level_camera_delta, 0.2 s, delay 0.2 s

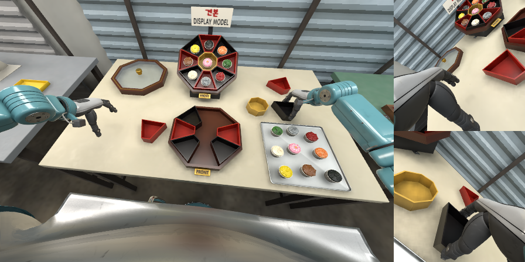R 436 494 443, 0 100 1, 10 -1 100, 88, tips 15 -4 124, 21 100 126, 4 98 126. L -351 426 319, 0 100 0, -15 0 -99, 96, tips 15 12 123, 21 -105 124, 4 -105 125. Base. Head 6 57. Camera 528, 0 84 54, 100 0 0

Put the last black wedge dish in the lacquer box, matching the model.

R497455498498501500485t501536499i499480503m500490500 L500500500t500500500i500500500m500500500
